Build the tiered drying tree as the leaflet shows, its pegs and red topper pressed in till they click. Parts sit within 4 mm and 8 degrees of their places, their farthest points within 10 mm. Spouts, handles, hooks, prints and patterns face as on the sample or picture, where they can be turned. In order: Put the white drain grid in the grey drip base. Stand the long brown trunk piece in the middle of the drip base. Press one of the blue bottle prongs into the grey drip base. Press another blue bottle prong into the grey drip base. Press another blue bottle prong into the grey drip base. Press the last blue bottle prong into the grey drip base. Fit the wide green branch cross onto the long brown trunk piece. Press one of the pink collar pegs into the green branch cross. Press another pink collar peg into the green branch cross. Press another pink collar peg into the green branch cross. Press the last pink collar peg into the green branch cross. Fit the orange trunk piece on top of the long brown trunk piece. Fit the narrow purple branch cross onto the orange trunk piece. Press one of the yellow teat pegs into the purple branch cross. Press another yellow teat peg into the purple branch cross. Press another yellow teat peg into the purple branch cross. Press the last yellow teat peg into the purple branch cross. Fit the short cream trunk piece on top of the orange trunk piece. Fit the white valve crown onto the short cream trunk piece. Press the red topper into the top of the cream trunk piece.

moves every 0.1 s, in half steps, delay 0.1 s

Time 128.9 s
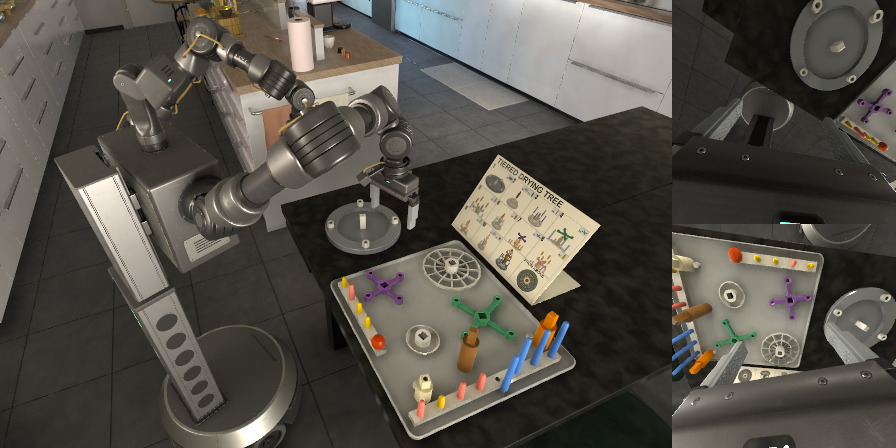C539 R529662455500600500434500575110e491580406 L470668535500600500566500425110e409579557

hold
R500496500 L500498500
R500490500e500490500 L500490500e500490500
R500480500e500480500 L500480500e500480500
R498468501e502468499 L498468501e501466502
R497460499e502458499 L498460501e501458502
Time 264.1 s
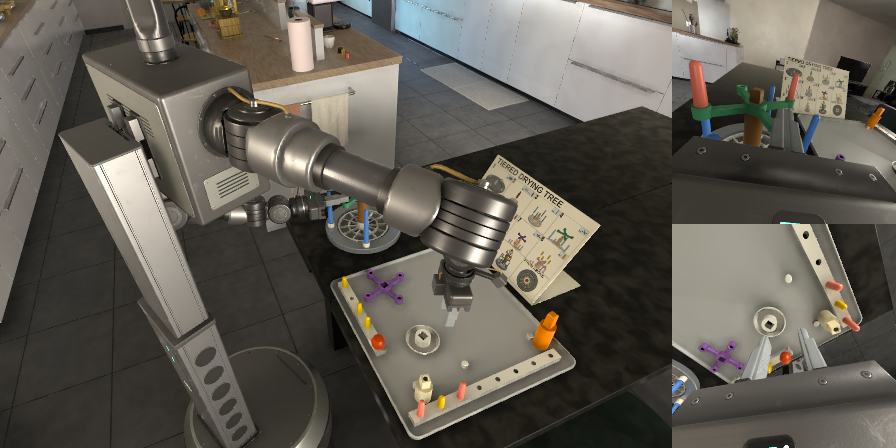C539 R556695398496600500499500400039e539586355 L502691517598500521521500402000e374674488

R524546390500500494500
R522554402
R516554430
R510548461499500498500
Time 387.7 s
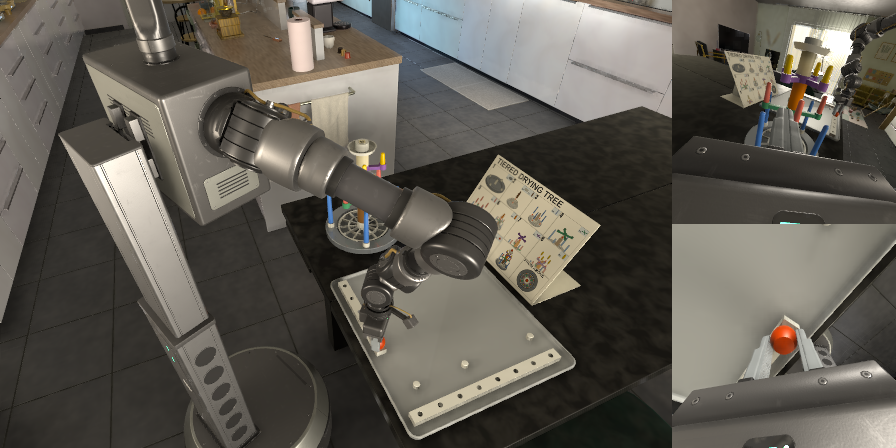C539 R517729409500600500465500406033e545612376 L489679569574500433433500426000e399636578

R500452504
R500422520
R498406542
R498402564
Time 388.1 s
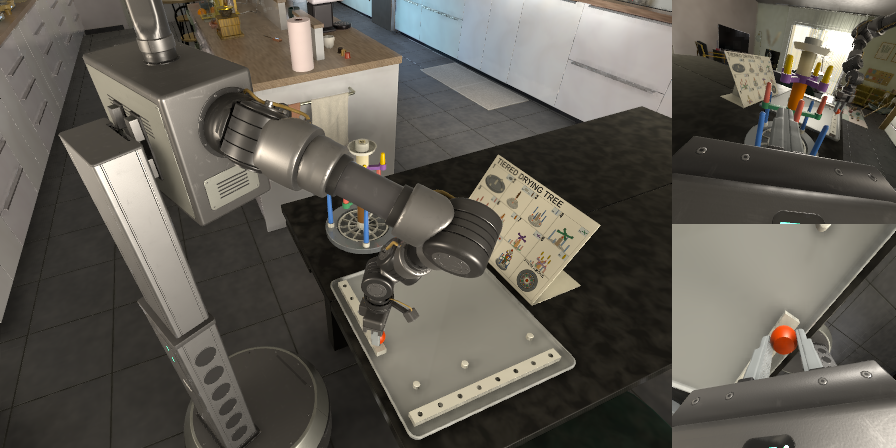C539 R517722410500600500465500406033e545607373 L489679569574500433433500426000e399636578

R497406581e537470567
R499414591e541474598
R500420598e542472617
R498426600e537470625
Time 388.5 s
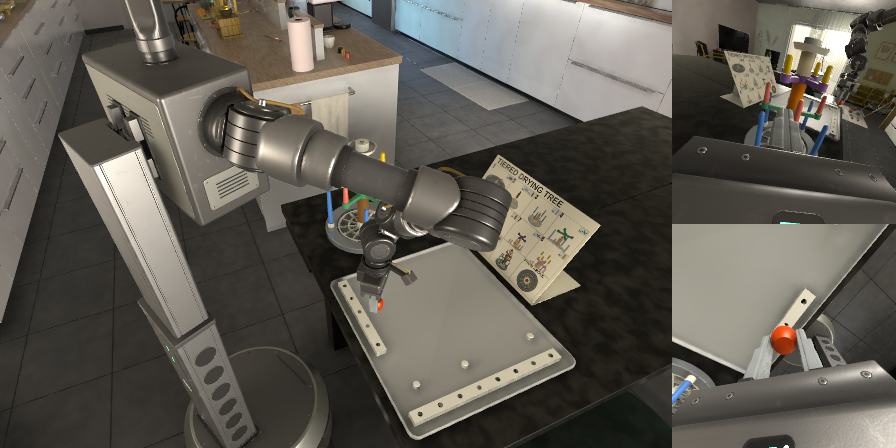C539 R516702426500600500465500406033e552600388 L489679569574500433433500426000e399636578

R496428604e532464630
R496430606e522456632
R496430606
R497432607
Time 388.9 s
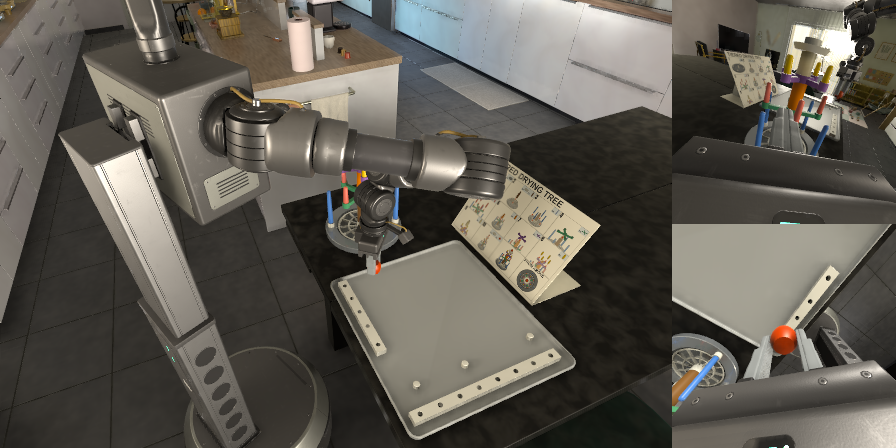C539 R516690443500600500465500406033e557595406 L489679569574500433433500426000e399636578

R496432606
R496434606e492438601
R496432606e486418597
R496432606e479416591
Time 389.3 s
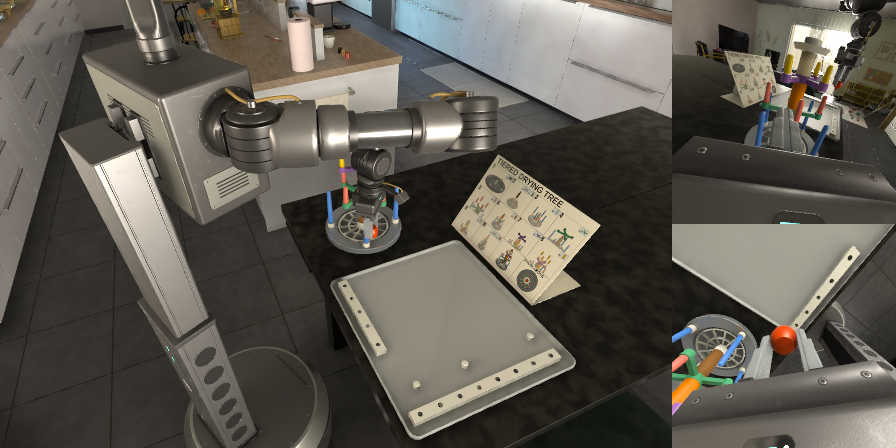C539 R516677463500600500465500406033e557584427 L489679569574500433433500426000e399636578

R496432606e474426582
R496434606
R496432606
R496432606e463436567
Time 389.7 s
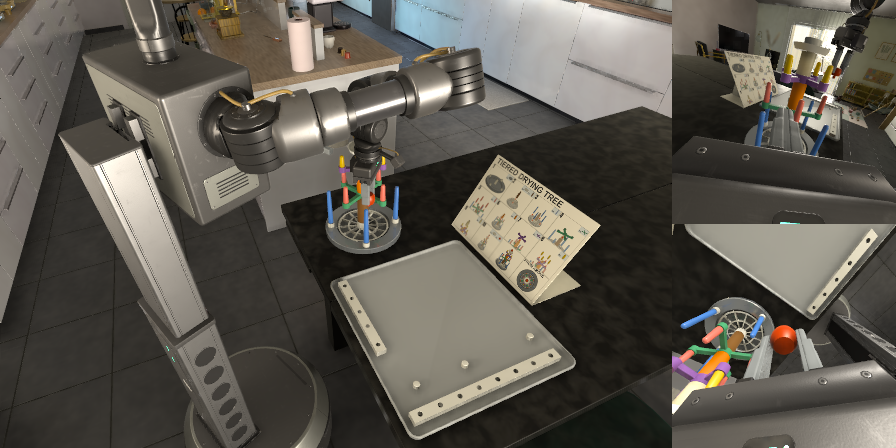C539 R515665483500600499465500406033e552570443 L489679569574500433433500426000e399636578

R496432606e455428569
R496432606e452434566
R496432606e450446562
R496434606
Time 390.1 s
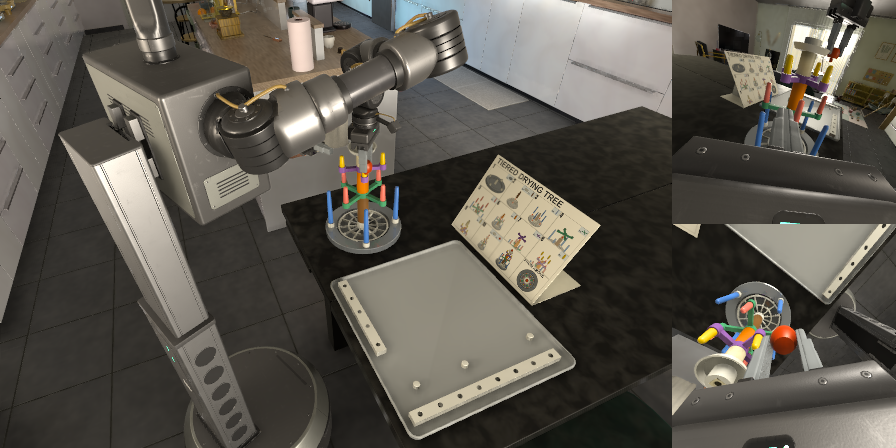C539 R514650505500600500465500406033e542556459 L489679569574500433433500426000e399636578

R498438605
R498450600
R496466590503500501500
R496494564
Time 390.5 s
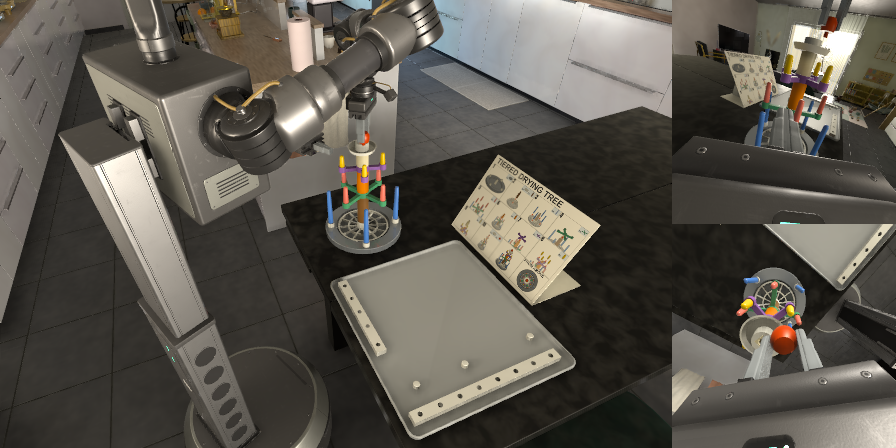C539 R514640523500600499465499406033e534551468 L489679569574500433433500426000e399636578

R498514538
R502520514
hold
hold
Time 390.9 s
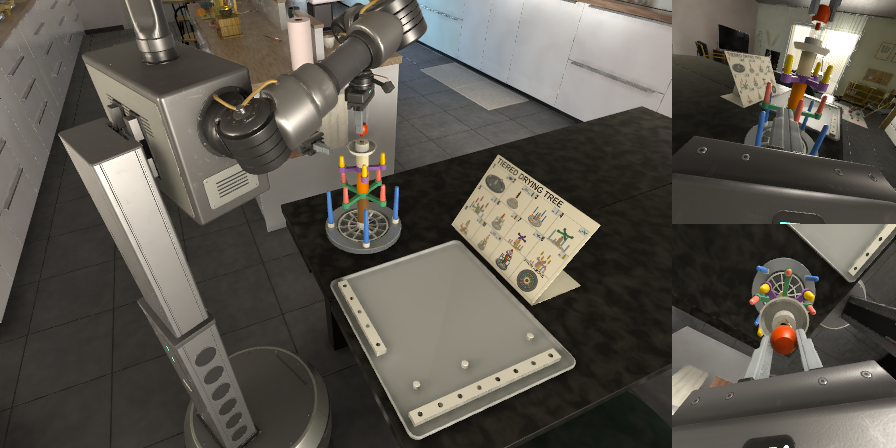C539 R513641532499600500465500406033e529553475 L489679569574500433433500426000e399636578

hold
hold
hold
R499508498
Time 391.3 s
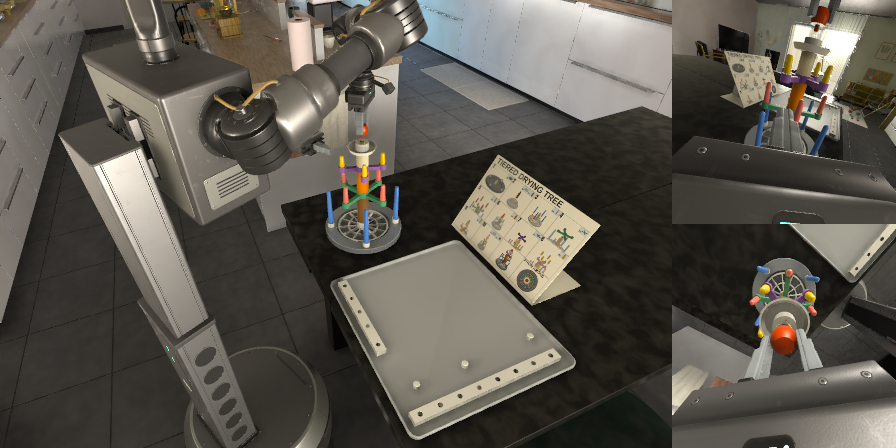C539 R514641532500600500465500406033e529553475 L489679569574500433433500426000e399636578

R499518498
R499524498
R500524500
R500522500
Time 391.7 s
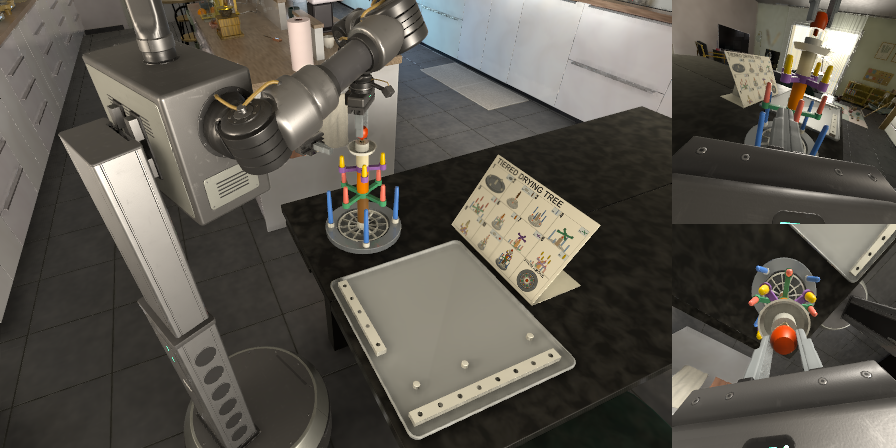C539 R514644532499600500465500406033e529555475 L489679569574500433433500426000e399636578

R500522500
R499526498
R499530498
R499534498
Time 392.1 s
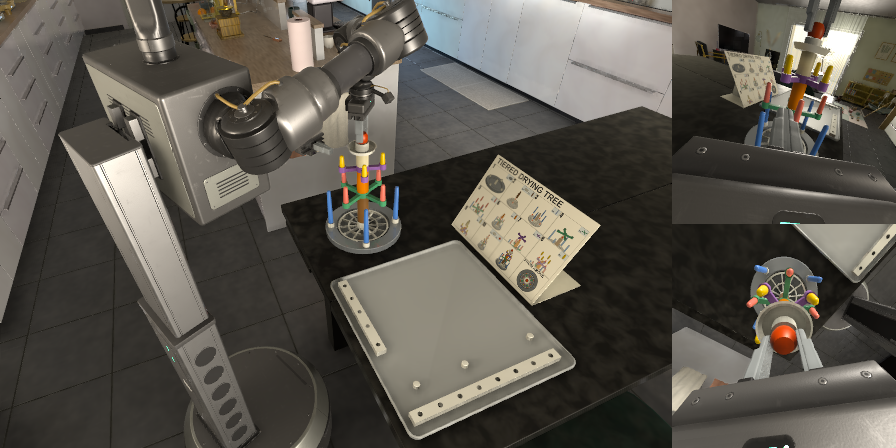C539 R514648532500600501465500406033e530558476 L489679569574500433433500426000e399636578

R500542500
R502544499
R504542500
R506528500e499506503
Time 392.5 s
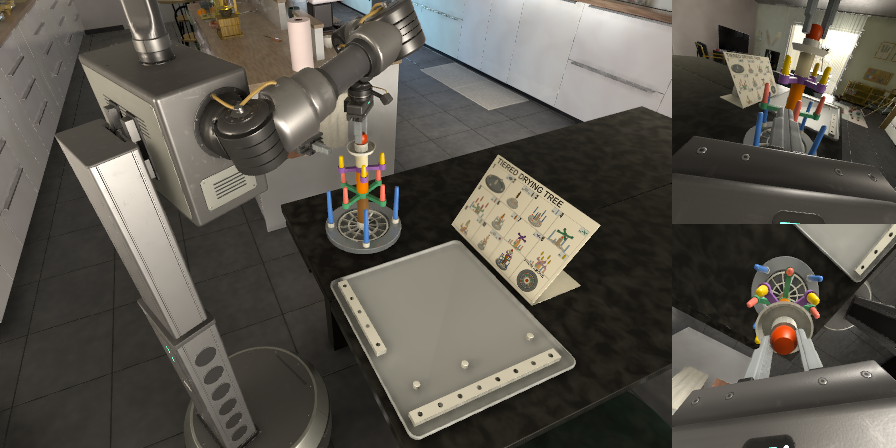C539 R513648532501600502464502407033e530558476 L488678568574500433433501426000e399636578

R506514500e498498501
R504502498498500501500
R502492499
R501490497
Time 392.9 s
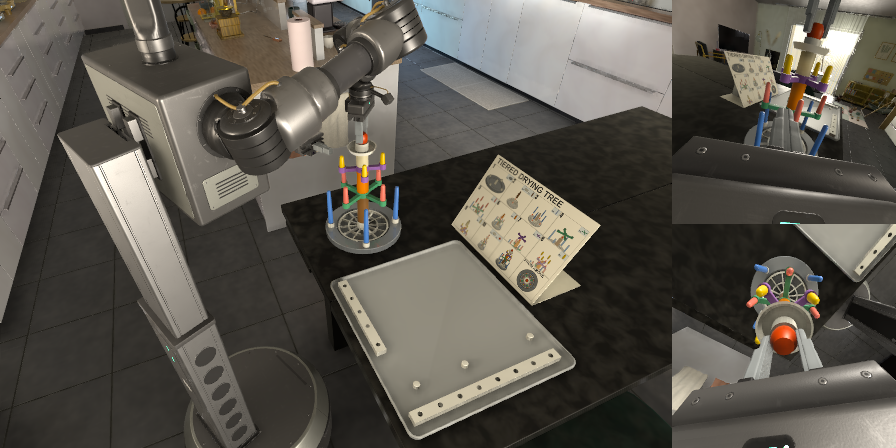C539 R514648532499600501464501407033e530557476 L489679569574500433433500426000e399636578

R499490498
hold
hold
hold
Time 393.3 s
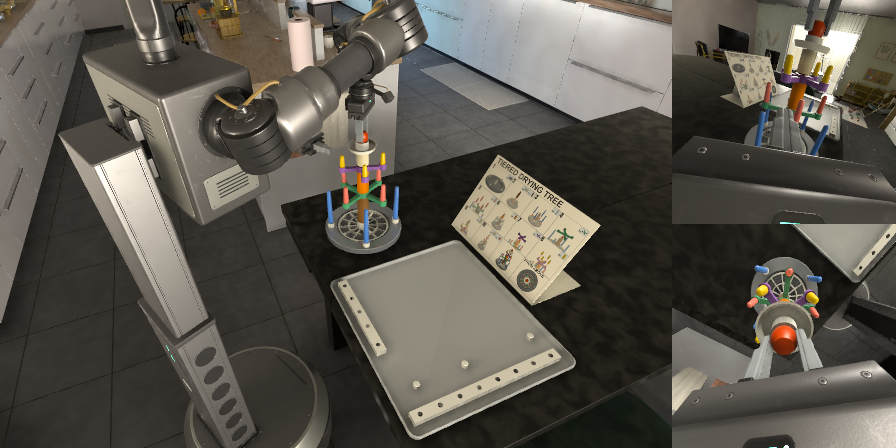C539 R514647532500600501464501407033e529556476 L489679569574500433433500426000e399636578

R500506500
R500512500
R499512498
R499506498500500500522
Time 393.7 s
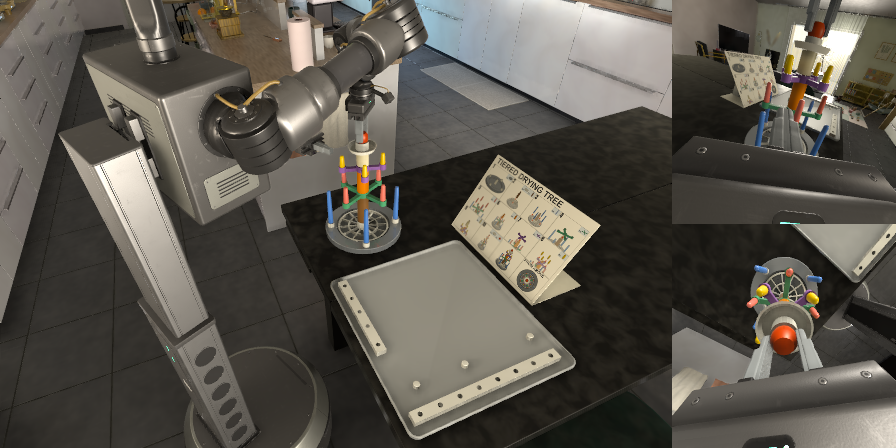C539 R514648532500600501464500407033e530557476 L489679569574500433433500426000e399636578

hold
hold
hold
hold
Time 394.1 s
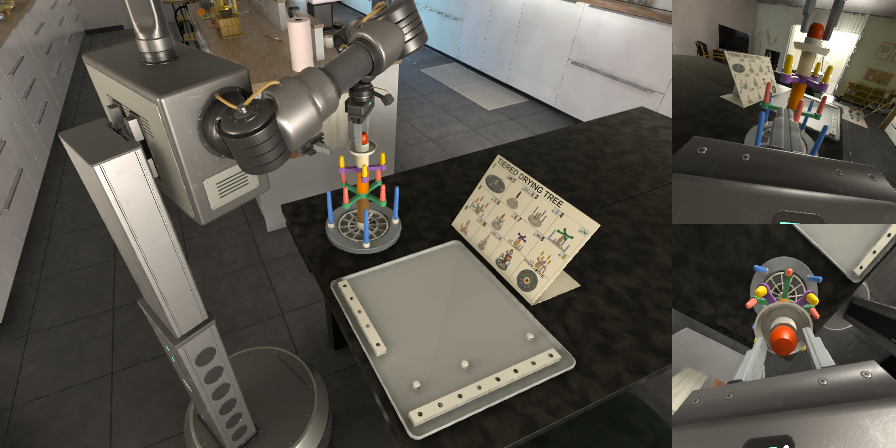C539 R514649531500600501464500407055e530557476 L489679569574500433433500426000e399636578

hold
R500478500 L499500498500500500540
R498454496 L500500500500500500540
R495426487 L500500500500500500540
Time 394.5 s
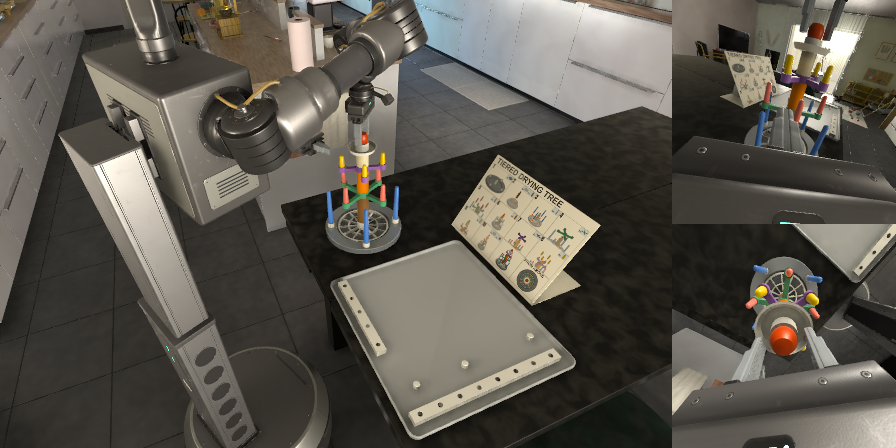C539 R514647532500600501464500407055e529555475 L489679569574500433433500426002e399636578

R488414470e493422468 L500500500500500500540
R476428447e501424456 L499500498500500500536
R466452423
R456480404
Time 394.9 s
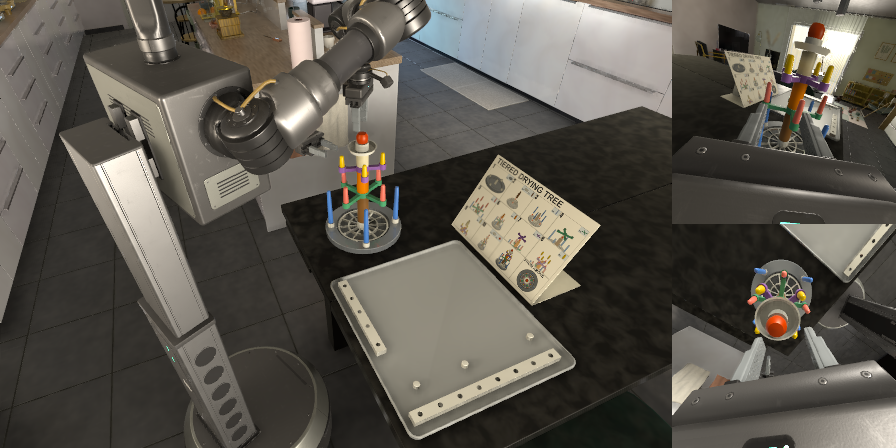C539 R512634527500600501464501407055e529544470 L489679569574500433433500426054e399636578

R456492395
R455500393
R456500399e523488456 L500500500
R461500417
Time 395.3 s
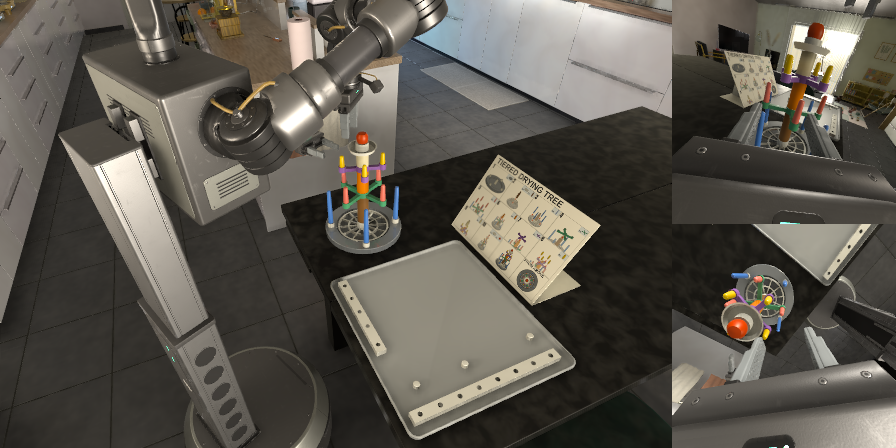C539 R503631508500600501464501407055e535541459 L489679569574500433433500426060e399636578

R470500439
R484502466
hold
hold
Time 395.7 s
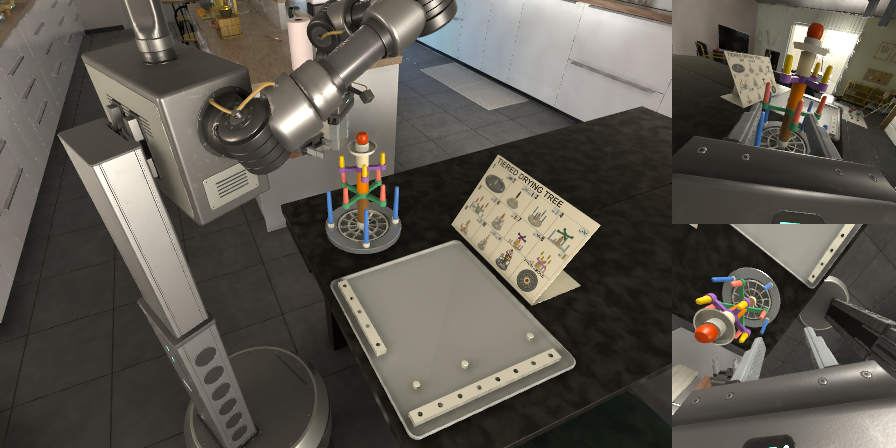C539 R497631495500600501464501407055e538539454 L488679569574500433433500426060e399636578

hold
hold
R497500499
R497500499
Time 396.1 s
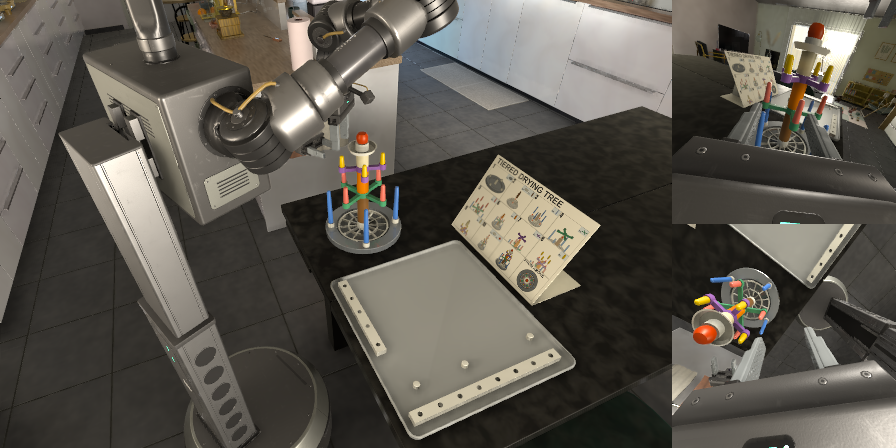C539 R497631496500600500464500407055e538539454 L489679569574500433433500426060e399636578

R497500499
R497500499
L499498498
L499498498
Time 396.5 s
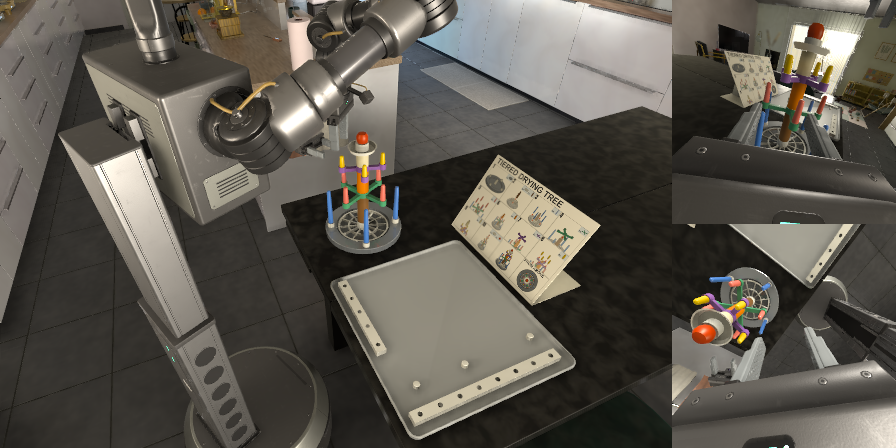C539 R497631495500600500464500407055e538539454 L489679569574500433433500426060e399636578

hold
L500500500
hold
hold
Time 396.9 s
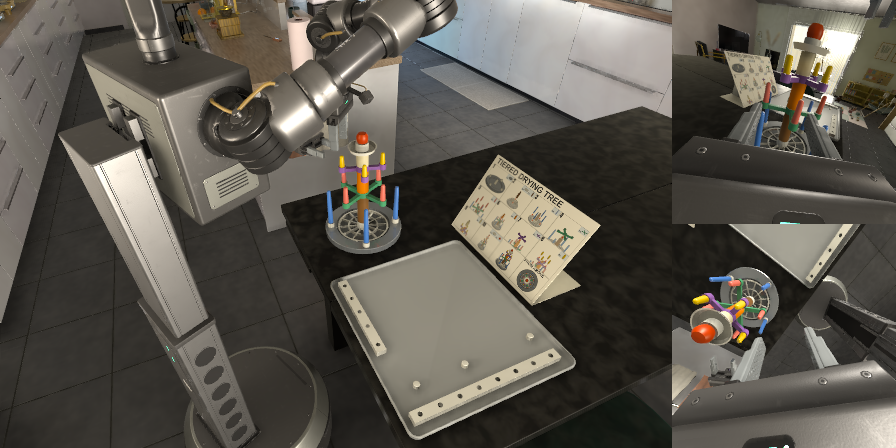C539 R497631495500600500464500407055e538539454 L488679569574500433433500426060e399636578

hold
hold
hold
hold
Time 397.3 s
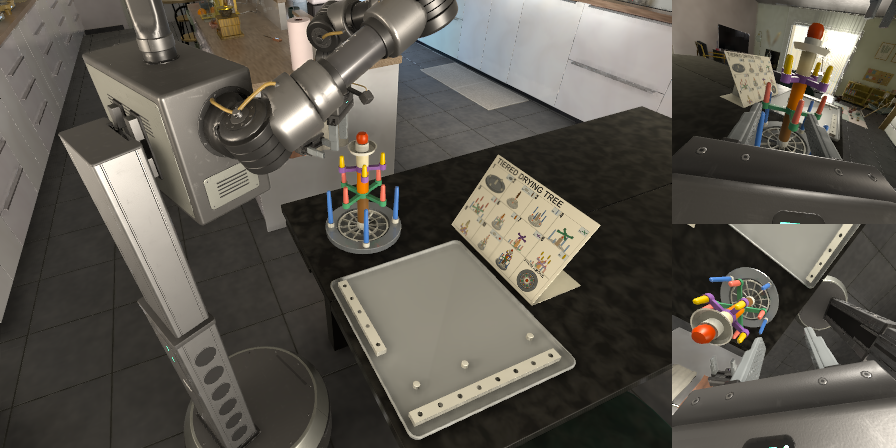C539 R497631495500600500464500407055e538539454 L489679569574500433433500426060e399636578

hold
hold
hold
hold
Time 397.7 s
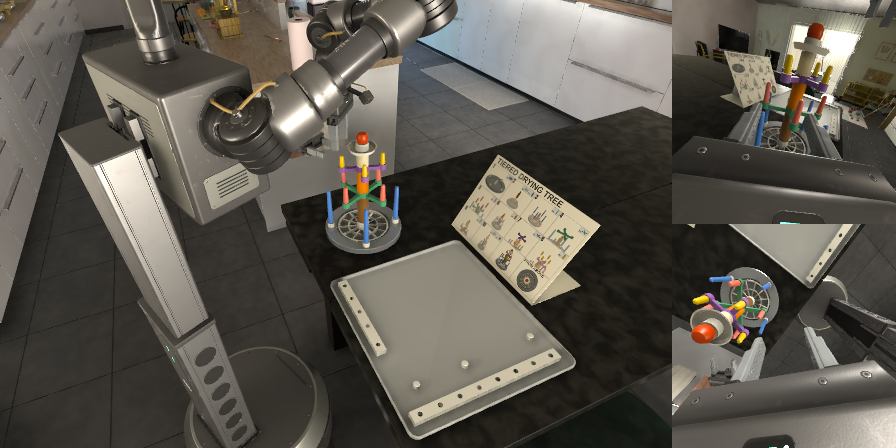C539 R497631495500600500464500407055e538539454 L489679569574500433433500426060e399636578

done
